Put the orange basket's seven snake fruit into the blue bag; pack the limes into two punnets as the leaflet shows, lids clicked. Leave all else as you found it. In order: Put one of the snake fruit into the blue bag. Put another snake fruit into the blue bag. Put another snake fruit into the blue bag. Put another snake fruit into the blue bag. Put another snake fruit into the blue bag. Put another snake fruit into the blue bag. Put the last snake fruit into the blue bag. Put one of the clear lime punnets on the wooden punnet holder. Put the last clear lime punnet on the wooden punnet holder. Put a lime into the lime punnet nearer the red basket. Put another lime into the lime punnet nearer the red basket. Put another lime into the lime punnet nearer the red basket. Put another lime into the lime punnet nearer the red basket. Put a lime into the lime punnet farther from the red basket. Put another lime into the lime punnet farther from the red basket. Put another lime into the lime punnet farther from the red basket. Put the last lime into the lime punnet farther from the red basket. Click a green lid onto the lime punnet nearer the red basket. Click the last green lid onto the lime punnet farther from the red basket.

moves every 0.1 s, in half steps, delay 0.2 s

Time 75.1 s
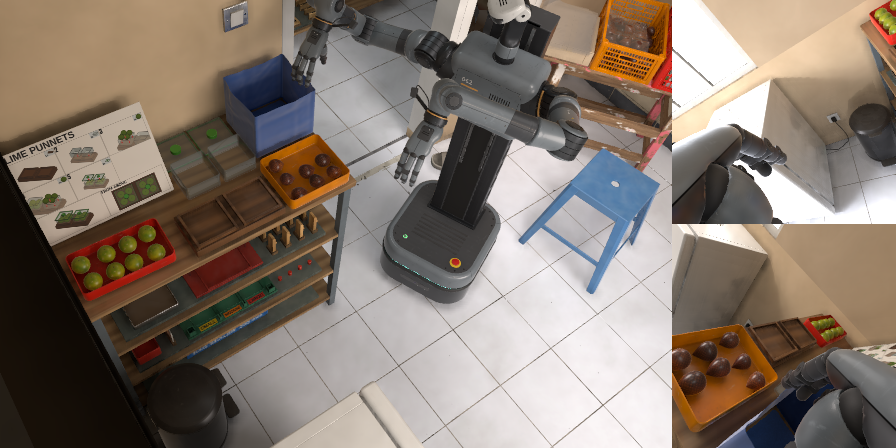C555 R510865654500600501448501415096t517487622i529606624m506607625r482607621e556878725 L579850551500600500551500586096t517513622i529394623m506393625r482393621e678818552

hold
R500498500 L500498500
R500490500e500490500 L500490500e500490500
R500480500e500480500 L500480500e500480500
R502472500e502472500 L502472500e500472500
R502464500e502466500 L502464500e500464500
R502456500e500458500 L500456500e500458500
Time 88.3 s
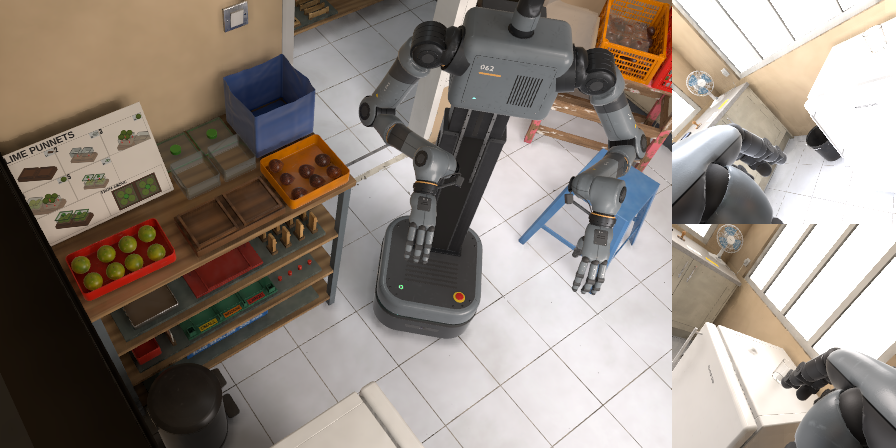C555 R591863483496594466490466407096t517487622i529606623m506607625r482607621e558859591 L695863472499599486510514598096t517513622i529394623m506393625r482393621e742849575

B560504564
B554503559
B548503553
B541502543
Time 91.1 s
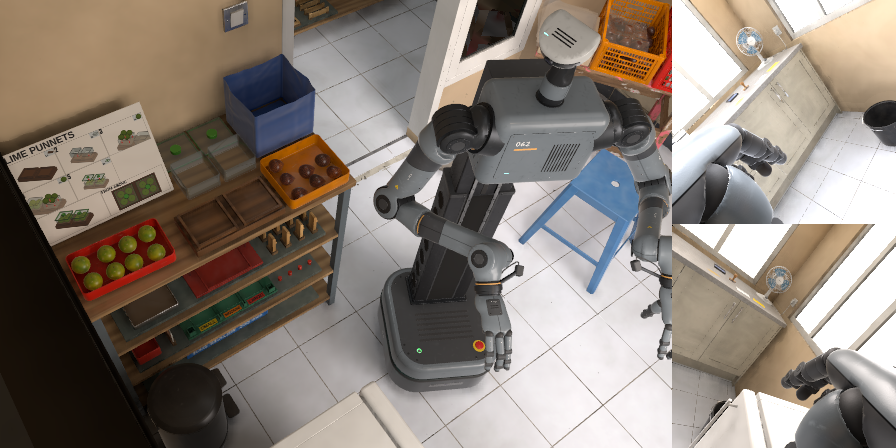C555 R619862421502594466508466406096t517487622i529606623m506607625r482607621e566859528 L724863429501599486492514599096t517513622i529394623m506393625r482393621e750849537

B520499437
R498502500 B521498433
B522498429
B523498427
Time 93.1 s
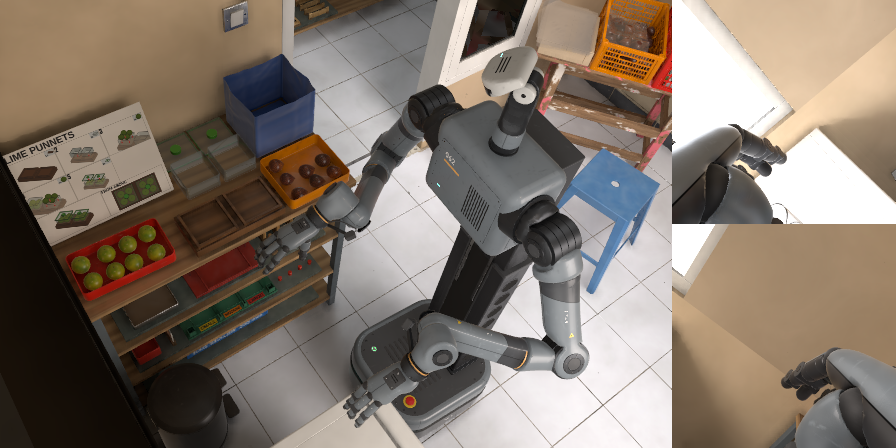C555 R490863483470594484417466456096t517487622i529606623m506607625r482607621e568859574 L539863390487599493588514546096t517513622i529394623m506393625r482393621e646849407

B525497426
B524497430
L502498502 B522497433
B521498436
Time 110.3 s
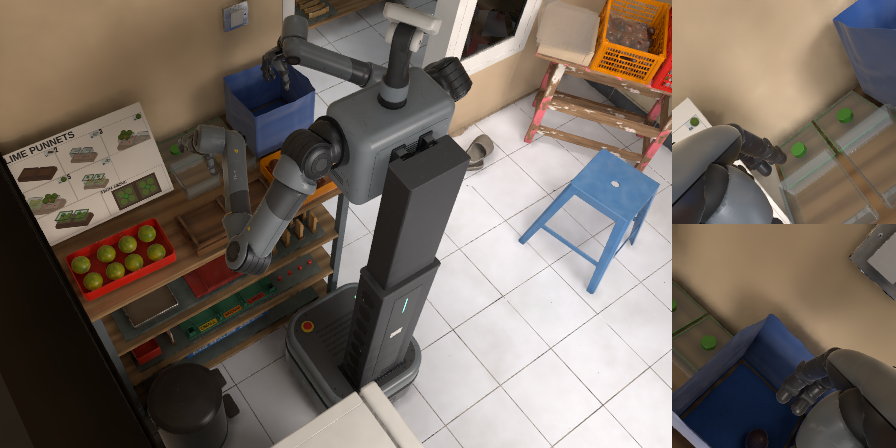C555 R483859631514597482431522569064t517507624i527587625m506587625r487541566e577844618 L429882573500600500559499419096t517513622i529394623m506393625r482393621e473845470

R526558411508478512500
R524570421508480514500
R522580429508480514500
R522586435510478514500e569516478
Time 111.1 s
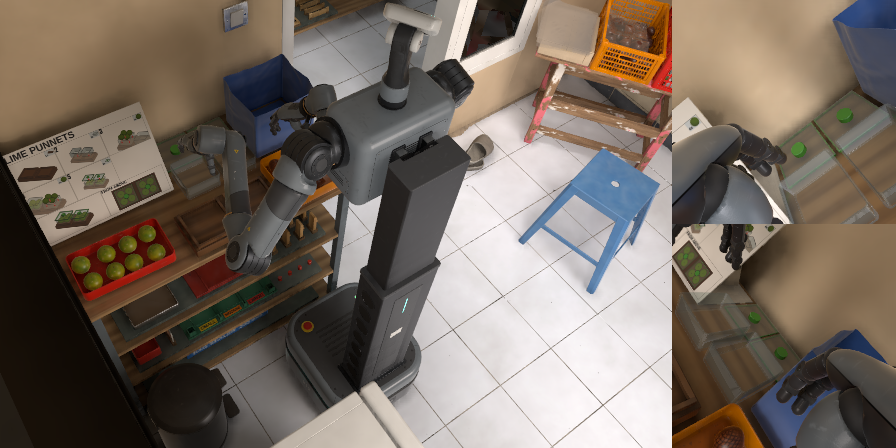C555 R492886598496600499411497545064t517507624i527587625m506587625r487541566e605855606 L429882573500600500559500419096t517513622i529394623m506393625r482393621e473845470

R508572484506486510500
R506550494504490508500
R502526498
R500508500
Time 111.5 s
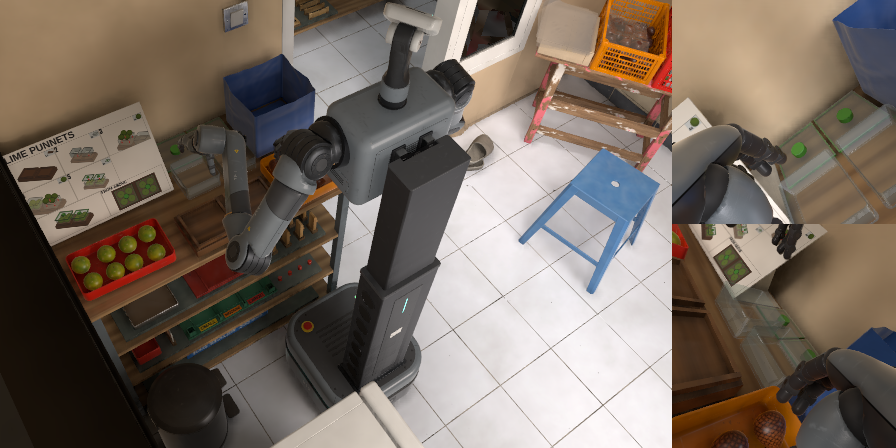C555 R494903593488599504407487534064t517507624i527587625m506587625r487541566e611856602 L429882573500600500559500419096t517513622i529394623m506393625r482393621e473845470

hold
hold
R498512492500508500500
R494528484500514500500
R494546484500514500500e487518466
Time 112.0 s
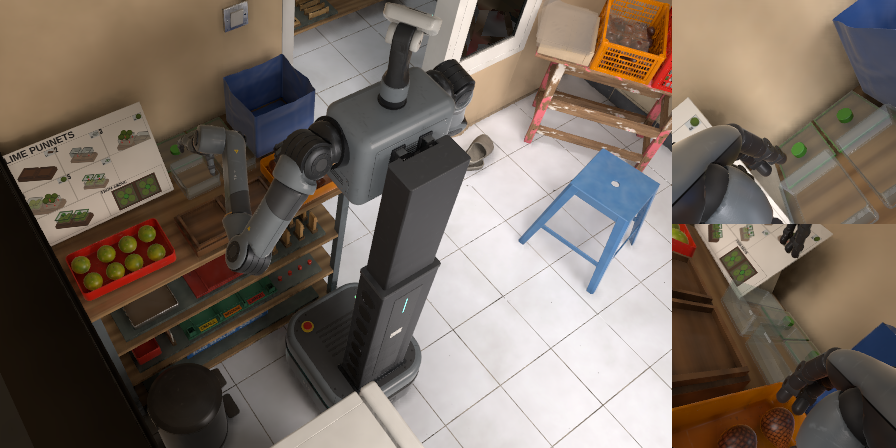C555 R494906593487599505407486533064t517507624i527587625m506587625r487541566e611857600 L429882573500600500559500419096t517513622i529394623m506393625r482393621e473845469

R496558488500510500500e487514472
R498556492500506500500e491510478
R500540498
R500522500
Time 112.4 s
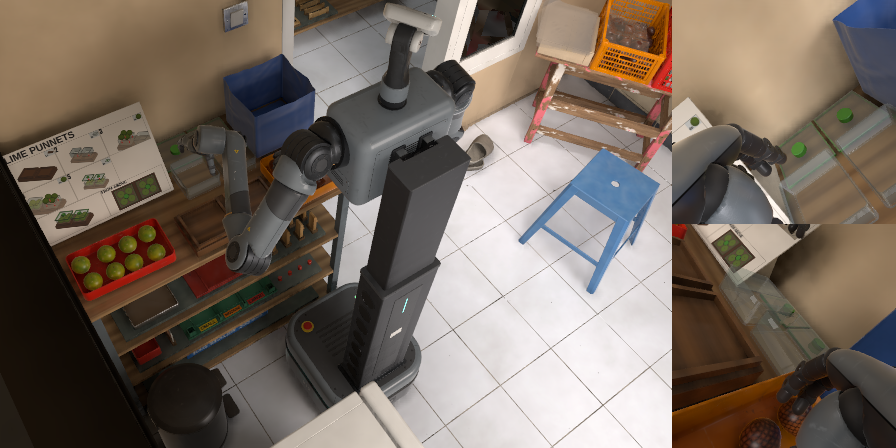C555 R493916589488599505410487541064t517507624i527587625m506587625r487541566e609860594 L429882573500600500559500419096t517513622i529394623m506393625r482393621e473846470

Rm500501500
hold
Rt500503500i500497500m500497500
Rt500509500i499492500m500491500
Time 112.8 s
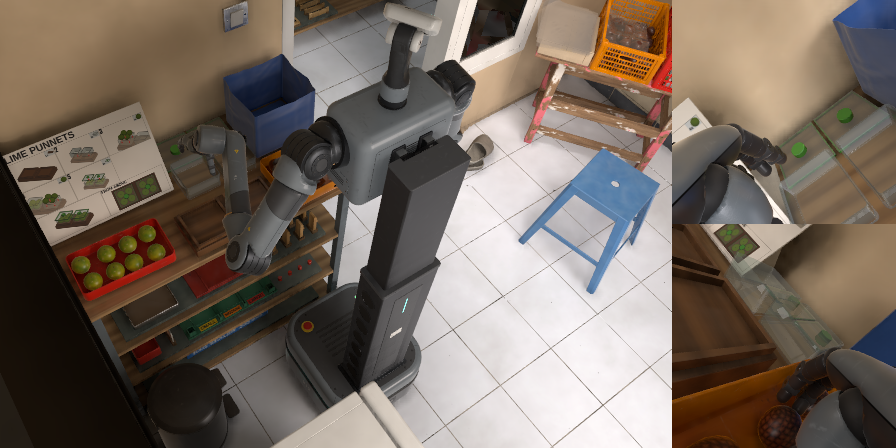C555 R493920589487599506410486542064t517507624i527587625m506587625r487541566e608860593 L429882573500600500559500419096t517513622i529394623m506393625r482393621e473846470

Rt500512500i499488500m500488500
Rt500511500i499488500m500488500
Rt500510500i499488500m500489500
Rt500508500i500495500m500495500
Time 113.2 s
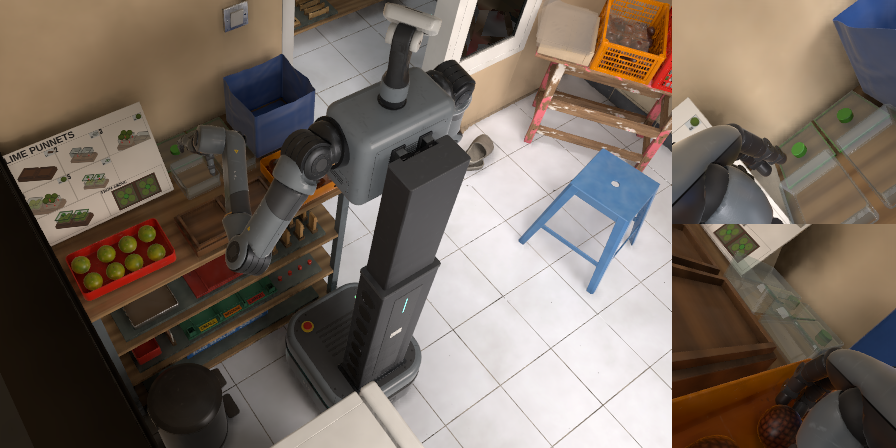C555 R493920589487599506410486542045t517516624i526578625m506577625r487541566e608860593 L429882573500600500559500419096t517513622i529394623m506393625r482393621e473846470

Rt500499500i500499500m500499500
Rt500505499i500498499m500498499r500500499
Rt501510498i500495499m500495498r500500497
Rt501512498i500494499
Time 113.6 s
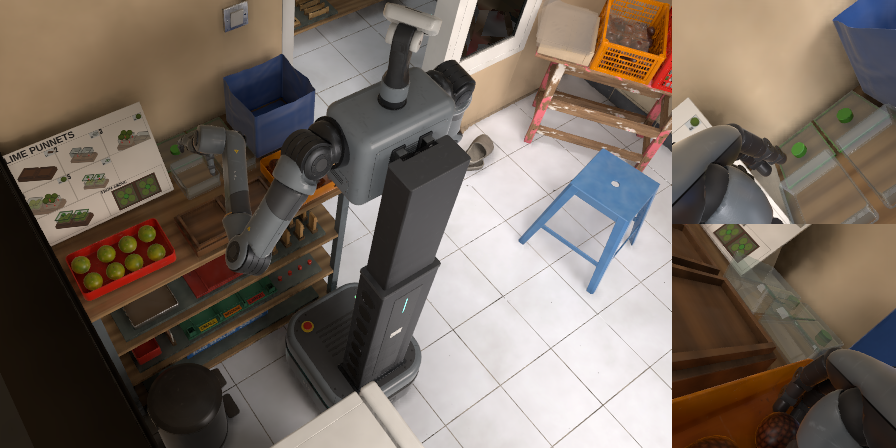C555 R493920589487599506410486542037t517519624i526572625m506572625r487541566e608860593 L429882573500600500559500419096t517513622i529394623m506393625r482393621e473846470

Rt501514498i499492499m500492498r500500497
Rr500500497
Rt501513497m500492498
Rr500500497
hold
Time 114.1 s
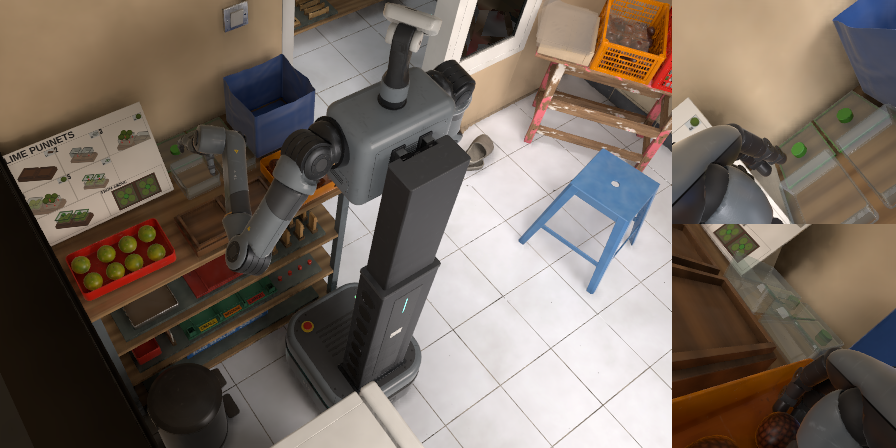C555 R493920589487599506410486542034t517521624i526571625m506570625r487541562e608860593 L429882573500600500559500419096t517513622i529394623m506393625r482393621e473846470

R500496500r500501497
R500480500
R498458500
R488434502496502494500r500501498
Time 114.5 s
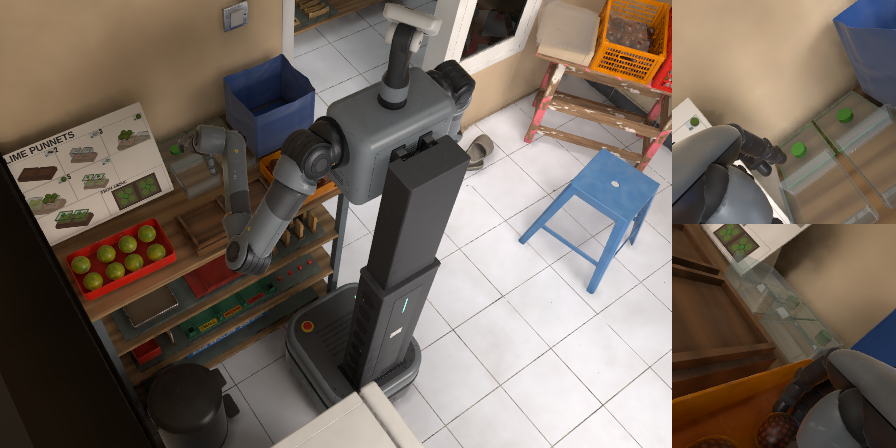C555 R493920589487599505410486542033t517521623i526571625m506570625r487541559e608860593 L429882573500600500559500419096t517513622i529394623m506393625r482393621e473846470

R476414503490502488500e465494529
R466402505486500486500e447492535 L500500500
R462400513484500484500e437490534
R461400521484500482500
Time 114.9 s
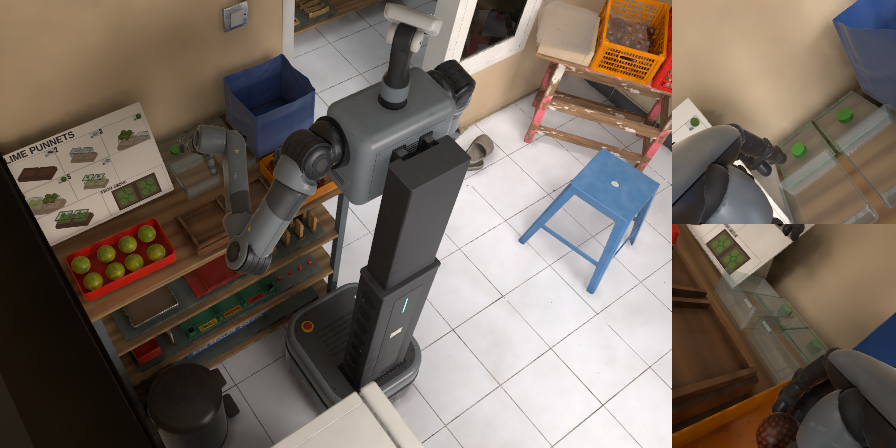C555 R490904590492600501410493543033t517521623i526571625m506570625r486542556e602859599 L429881573500600500559500419096t517513622i529394623m506393625r482393621e473845469

R463400527484500482500
R465404537484500484500
R465408545484500484500
R465414557484502484500e423462540
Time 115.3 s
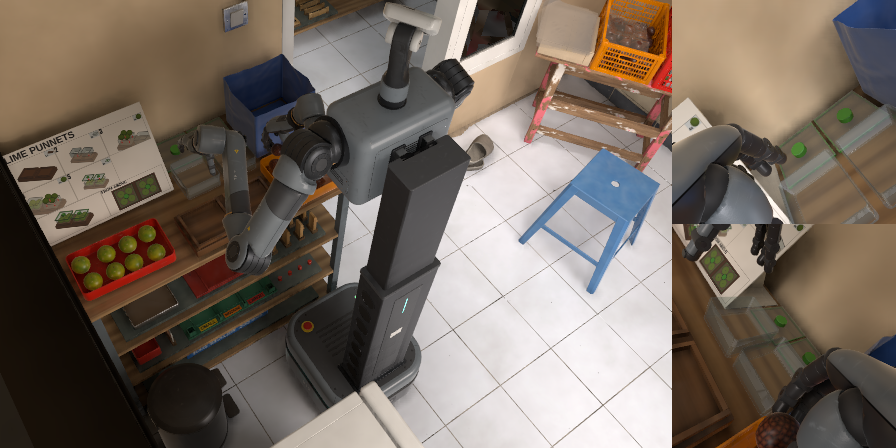C555 R482883594505599488410510543033t517521623i526571625m506570625r486542556e587855605 L429882573500600500559500419096t517513622i529394623m506393625r482393621e473845469

R466422567484502484500e433444560
R468432581484502484500e441436559
R472448591484502484500
R480480595484500486500
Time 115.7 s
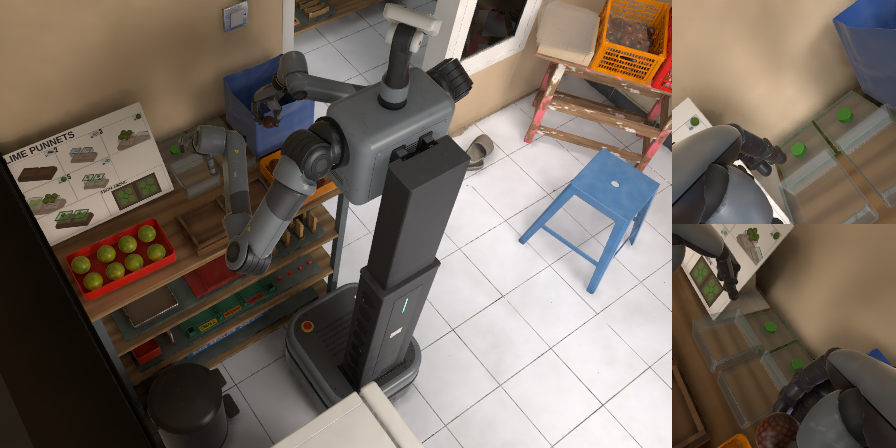C555 R475865607517596476413526542033t517521623i526571625m506570625r486542556e571844616 L429882573500600500559500419096t517513622i529394623m506393625r482393621e473845469

R486508596484500486500
R498542590486502486500
R506568576488502488500
R512584560492502494500
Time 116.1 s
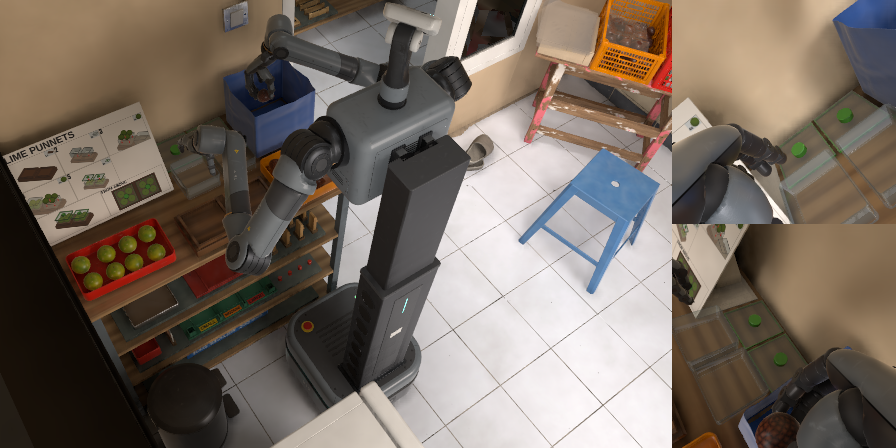C555 R471863628528589464417541537033t517521623i526571625m506570625r486542556e563835621 L429882573500600500559500419096t517513622i529394623m506393625r482393621e473845469

R515594546
R521600531
R523604523
R522604517
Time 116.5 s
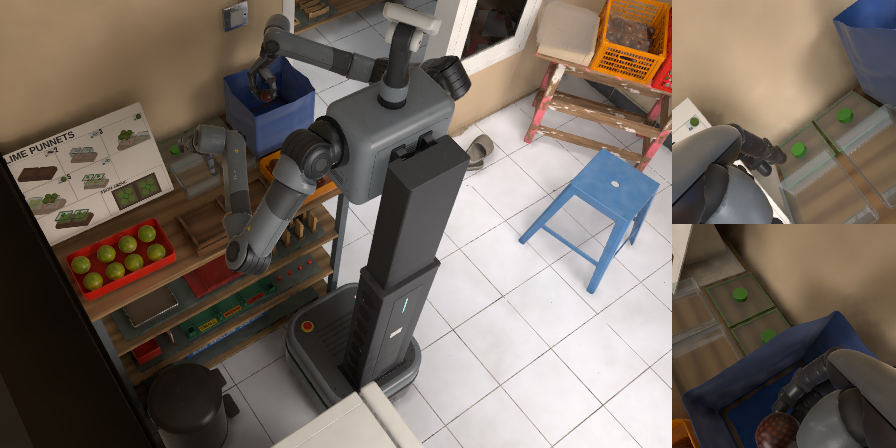C555 R474882640532585458419547535033t517521623i526571625m506570625r486542556e564836621 L429882573500600500559500419096t517513622i529394623m506393625r482393621e473845469

R522604513
R514594508
R508582502
R504562500
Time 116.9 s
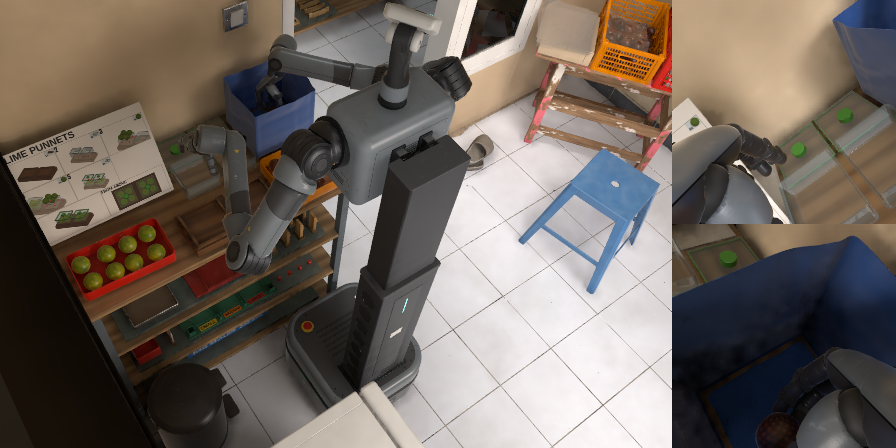C555 R479904643532585458419547535033t517521623i526571625m506570625r486542556e563839617 L429882573500600500559500419096t517513622i529394623m506393625r482393621e473845469

R502542500t500509499i500494499m500495499
R500520500t500503500i500498500m500498500
Rt500499500i500501500m500501500
Rt500499500i500502500
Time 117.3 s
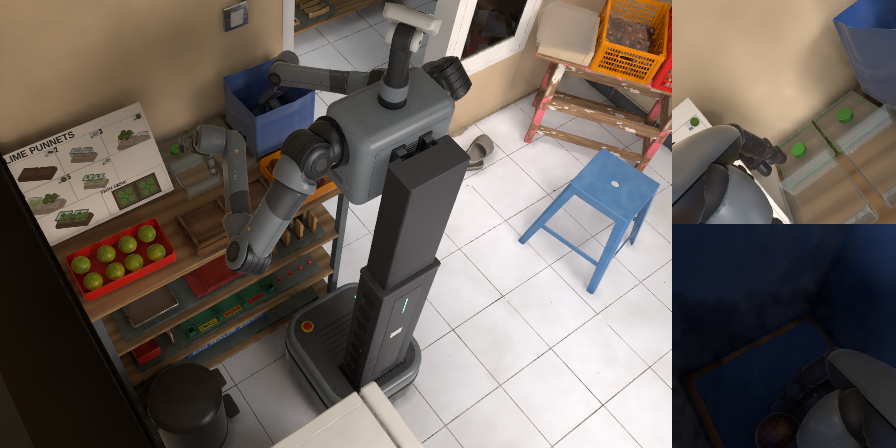C555 R479916643532585459419547535034t517520623i526571625m506570625r486542556e560839615 L429882573500600500559500419096t517513622i529394623m506393625r482393621e473845469

Rt500499500i500502500m500502500
Rt500498500i500502500m500502500
Rt500495500i501507500m500507500r500499502
Rt500491500i501510500m500511500r500499505
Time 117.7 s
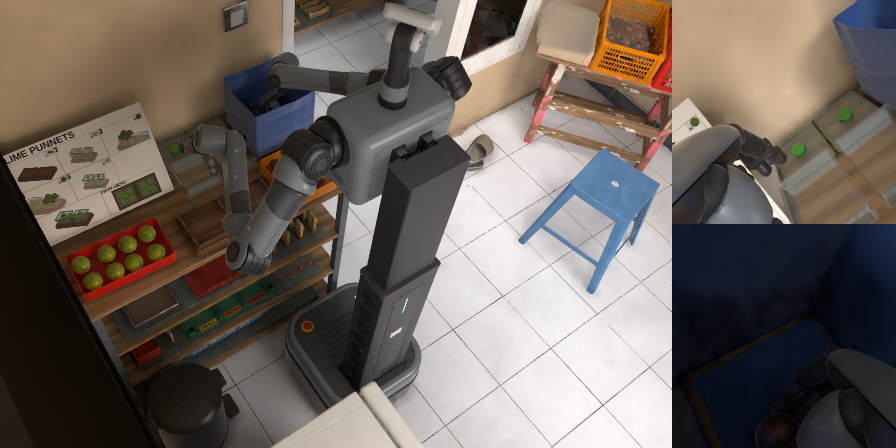C555 R479917643531586459419547536038t517518624i526573625m506572625r486542556e560839615 L429882573500600500559500419096t517513622i529394623m506393625r482393621e473845469

Rt500494500m500509499r500500506
Rr500499506
Rr500499505
Rr500499504
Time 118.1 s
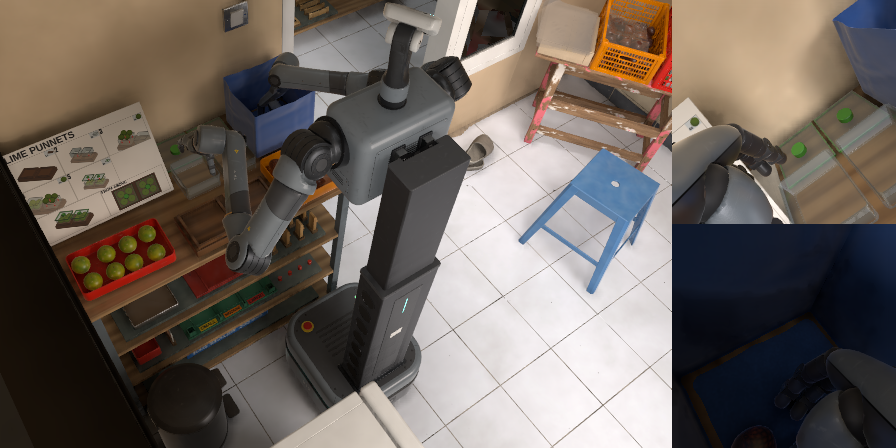C555 R479917643531586459419547536055t517511624i527583625m506583625r487542562e560839615 L429882573500600500559500419096t517513622i529394623m506393625r482393621e473845469

hold
hold
R500480500
R500456500t500497500i500503499m500503500
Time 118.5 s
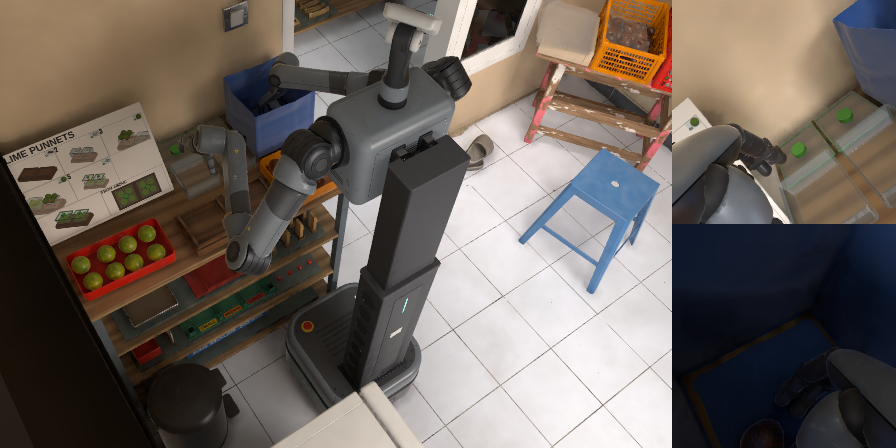C555 R479917643531586459419547536056t517511624i527583625m506583624r487540566e560839615 L429882573500600500559500419096t517513622i529394623m506393625r482393621e473845469

R502430498504496502500t500496500i500504499m500504500
R502412496506490506500i500503500e541502525
R502400494508486508500
R504396492508484508500
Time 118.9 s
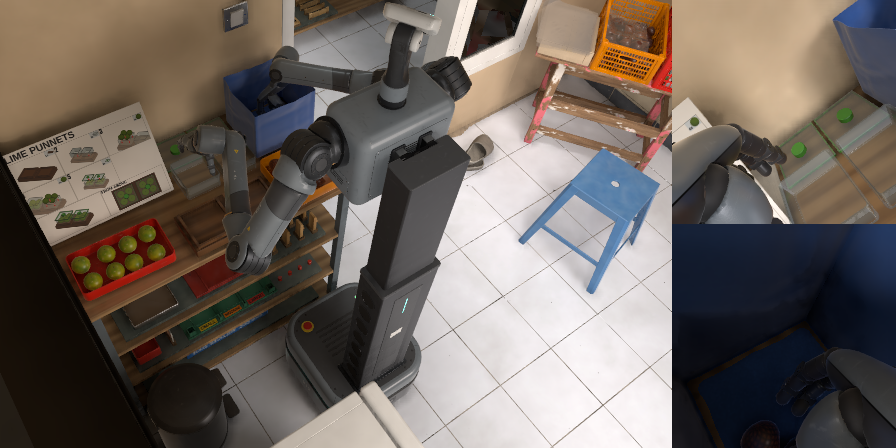C555 R479905643531587462418545535062t516508624i527586624m506586624r487540566e567840619 L429882573500600500559500419096t517513622i529394623m506393625r482393621e473845469

R506394490508484508500
R508394486508484508500
R511394480510484510500
R515396474510482510500
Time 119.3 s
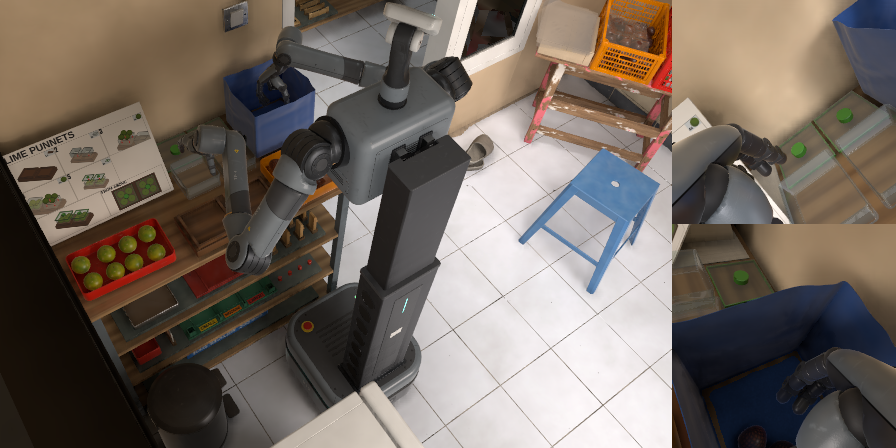C555 R480882642528592472411536529063t516507624i527587625m506587624r487540566e574839623 L429882573500600500559500419096t517513622i529394623m506393625r482393621e473845469

R523402467508482508500
R529412455508484508500
R540438439508484508500
R552468425510482508500
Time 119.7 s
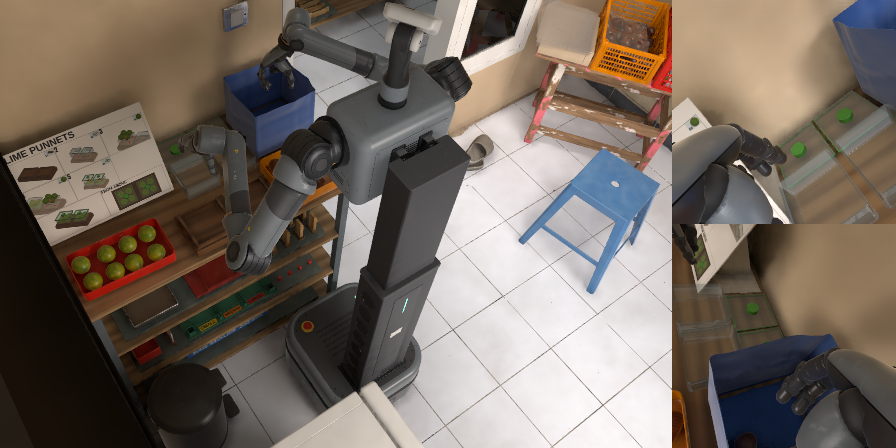C555 R484861636524596483406527520063t516507624i527587625m506587624r487540566e580838625 L429882573500600500559500419096t517513622i529394623m506393625r482393621e473845469

R554510421510482508500
R552546425508484508500
R546570433508484508500
R541580443508484508500
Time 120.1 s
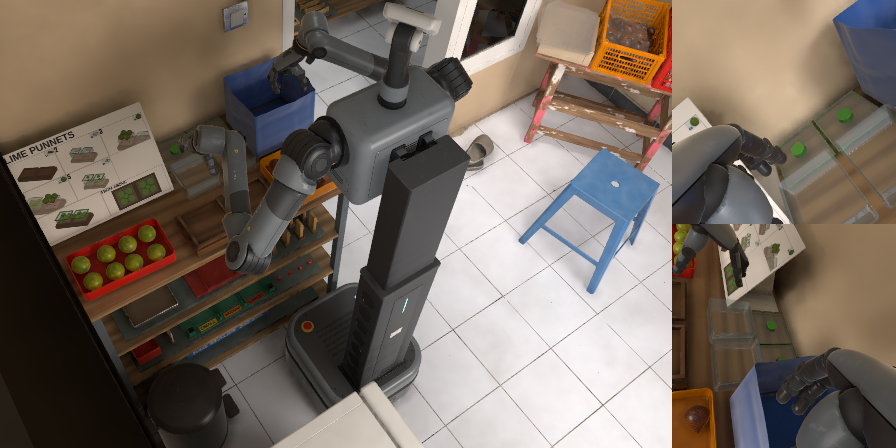C555 R495857621518598494402519510063t516507624i527587625m506587624r487540566e593845621 L429882573500600500559500419096t517513622i529394623m506393625r482393621e473845469

R533588451504490504500
R529596457
R525598465
R521598471
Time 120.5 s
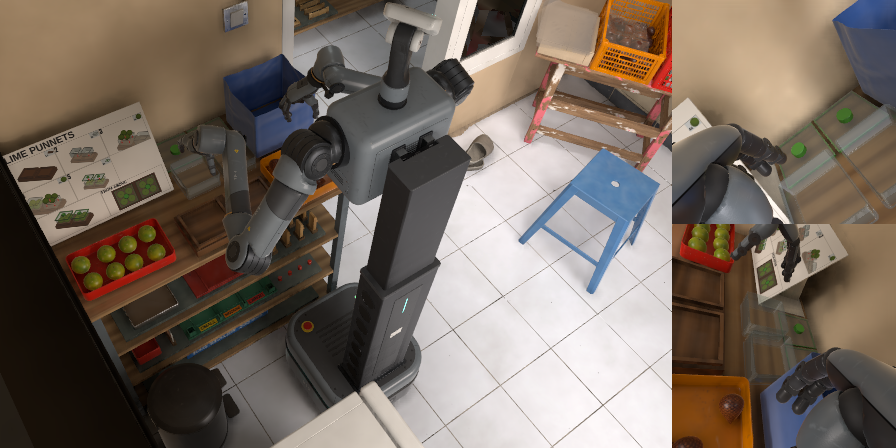C555 R503875609514599500401514502063t516507624i527587625m506587624r487540566e607851612 L429882573500600500559500419096t517513622i529394623m506393625r482393621e473845470

R515598480
R512590486
R508572492
R504550496
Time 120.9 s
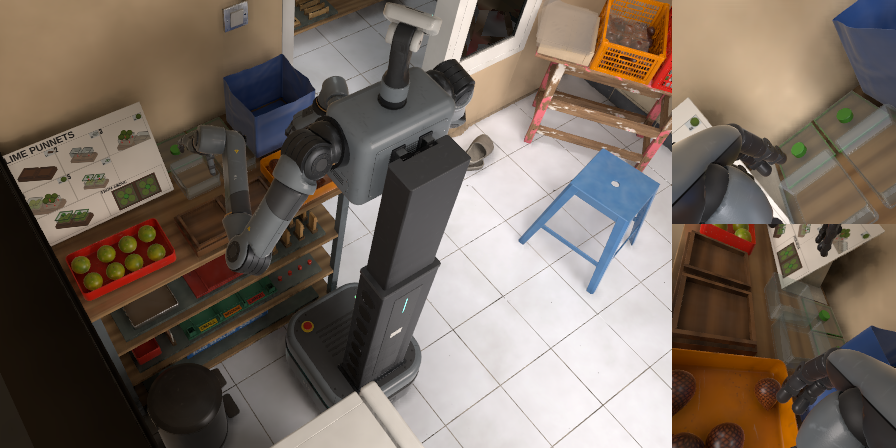C555 R507896603514599499401514502063t516507624i527587625m506587624r487540566e614854605 L429882573500600500559500419096t517513622i529394623m506393625r482393621e473845469

R502524498
R500506500
R500500500
hold
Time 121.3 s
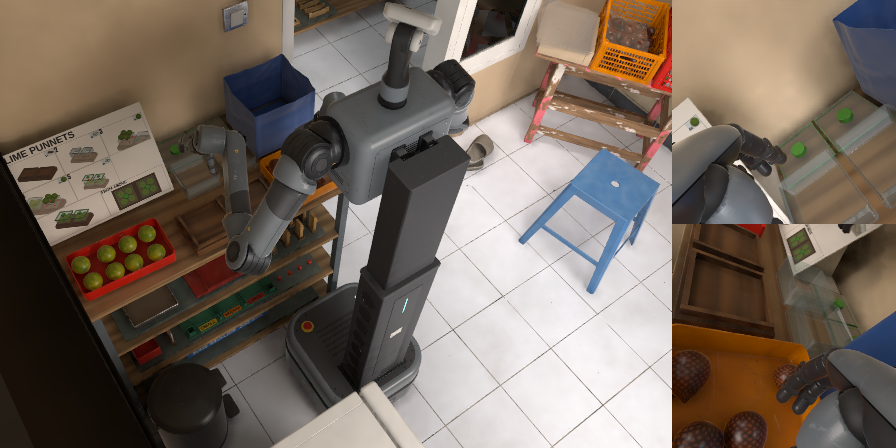C555 R508905602514599499401514502063t516507624i527587625m506587624r487540566e614854603 L429882573500600500559500419096t517513622i529394623m506393625r482393621e473845469

R498502498
R496516490
R492532482
R492548484
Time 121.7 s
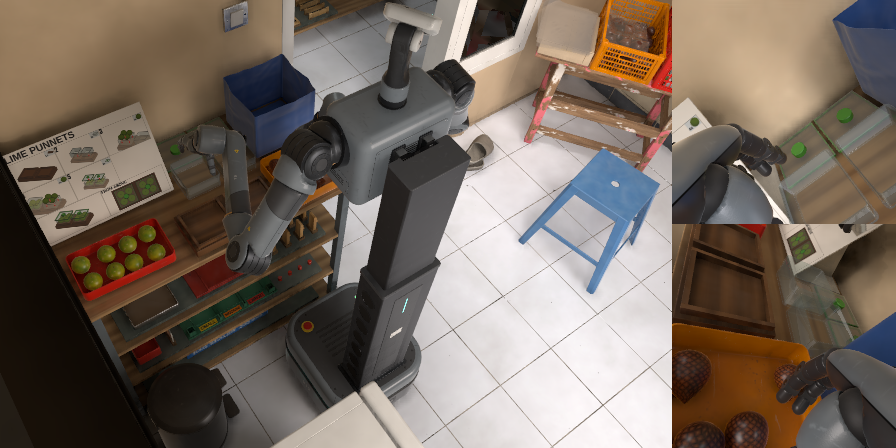C555 R507907601514599499401514502063t516507624i527587625m506587624r487540566e614855603 L429882573500600500559500419096t517513622i529394623m506393625r482393621e473845469

R496556490
R500550494
R500538500
R500520502
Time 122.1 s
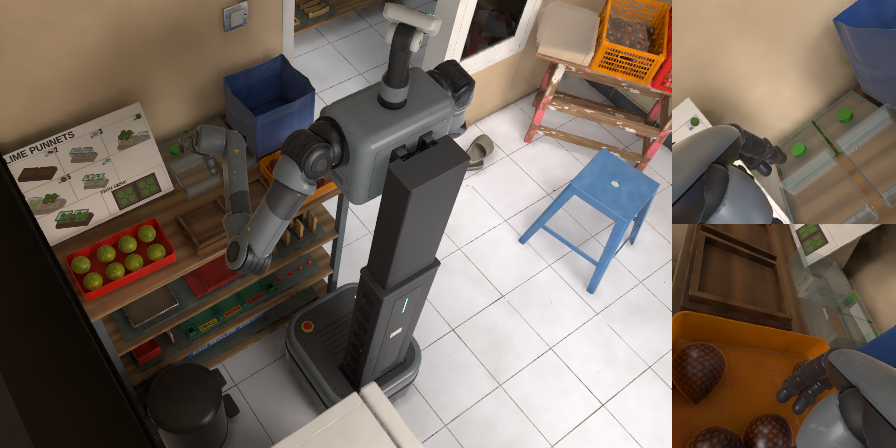C555 R506918599514599499401515502063t516507624i527587625m506587624r487540566e612857599 L429882573500600500559500419096t517513622i529394623m506393625r482393621e473845469

R500506500
hold
Rt500503500i500498500m500497500
Rt500509500i499493500m500492500
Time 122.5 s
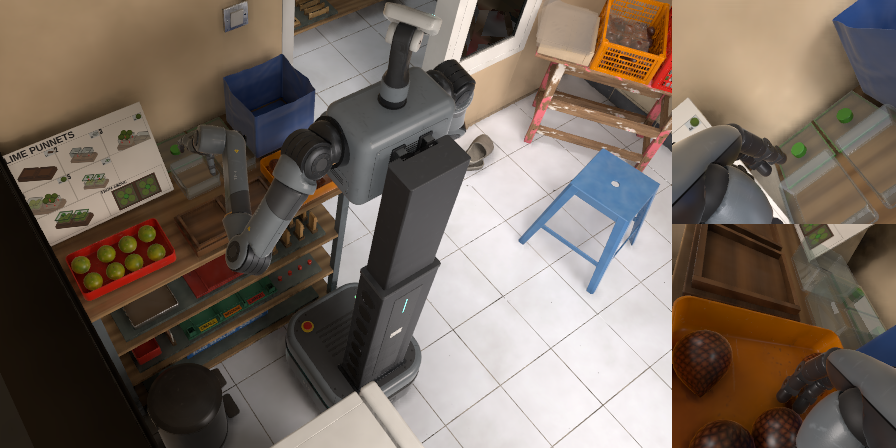C555 R506921599514599499401514502063t516507624i527587625m506587624r487540566e612857599 L429882573500600500559500419096t517513622i529394623m506393625r482393621e473845469

Rt500512500i499489500m500488500
Rt500511500i499489500m500488500
Rt500510500i499488500m500488500
Rt501500500i500500499m500500499
Rt501505499i500500499m500499499r500500499
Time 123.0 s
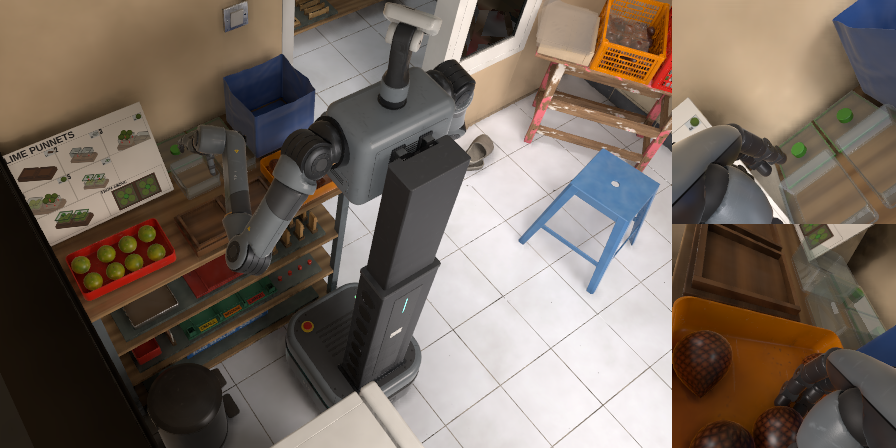C555 R506920599514599499401514502043t517517624i526575625m506576625r487540566e612857599 L429882573500600500559500419096t517513622i529394623m506393625r482393621e473845469

Rt501511498i500499499m500498498r500500497
Rt500511498i500496499m500495499
Rm500494499r500500497
Rt500512498i499492499m500491498r500500497
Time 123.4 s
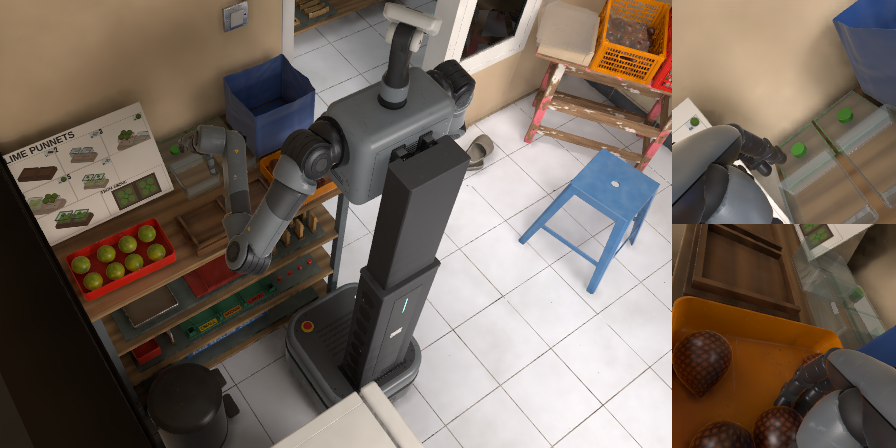C555 R506921599514599499401514502041t517518623i526575624m506577624r487541564e612857599 L429882573500600500559500419096t517513622i529394623m506393625r482393621e473845469

hold
Rt501512498r500500497
R500496500i500494499
R500478500r500501497
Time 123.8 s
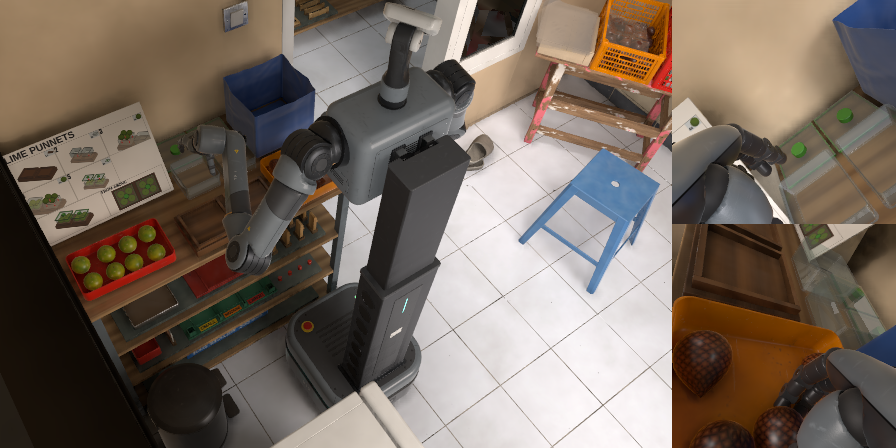C555 R506921599514599499401514502039t516519623i526574624m506575624r487541561e612857599 L429882573500600500559500419096t517513622i529394623m506393625r482393621e473845469

R500456500500502500500
R498432502500514500500
R498416504498526500500r500501498
R496408506496532500500
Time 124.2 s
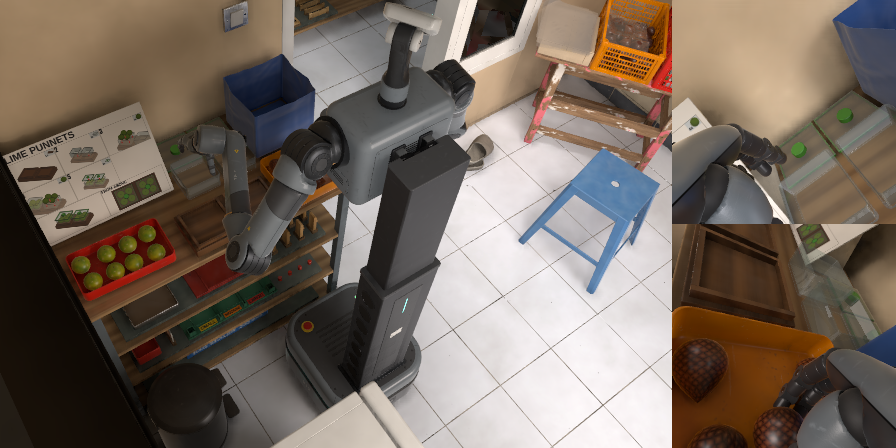C555 R506914599514599499401514504039t516519623i526573624m506575624r487541558e613857599 L429882573500600500559500419096t517513622i529394623m506393625r482393621e473845469

R490404514496536500500
R487404522496538500500
R483408528496536500500
R479412537496536500500
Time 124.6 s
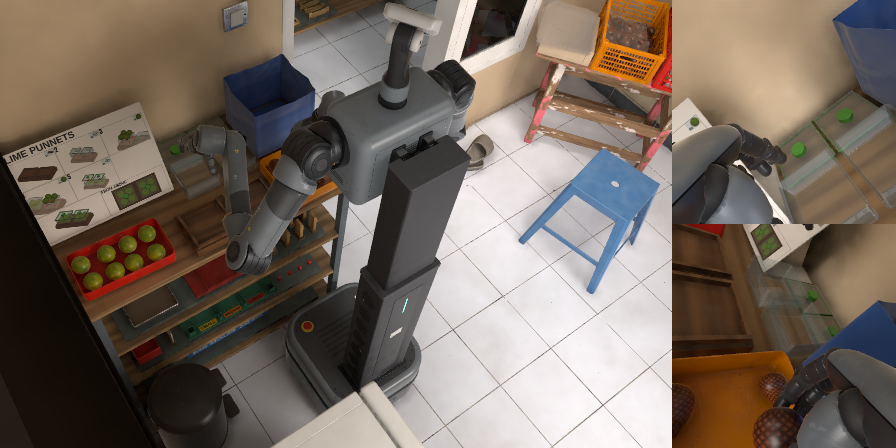C555 R505893601512599493405514529039t516519623i526573624m506575624r486542556e610858597 L429882573500600500559500419096t517513622i529394623m506393625r482393621e473845469

R473416545498538500500
R469424553498538500500
R466434561496536500500
R460444571496536500500
